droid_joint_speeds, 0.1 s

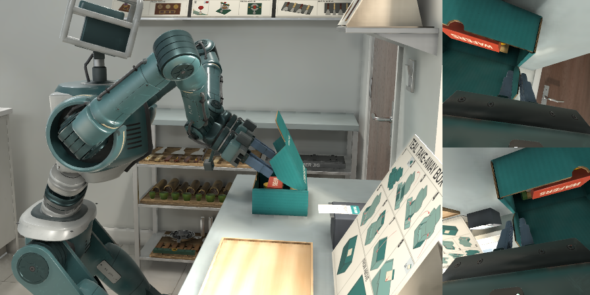R joints 132 19 -130 130 -130 72 128, 479 -94 113, 84 -6 -55, 9 100 3, 15. L joints 127 32 -127 132 -138 67 116, 489 112 112, 83 -5 -56, 2 100 -5, 15. Torso joints 299. Base. Camera 447 -1511 476, -6 98 -21, 100 6 0

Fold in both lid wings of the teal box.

[0.53, 0.66, 0.03, 0.00, 1.34, -0.61, -1.48, 0.86, 0.56, 0.45, -0.05, -0.06, 1.43, -0.47, -1.37, 0.86, -0.010, 0.000, 0.000, 0.00]
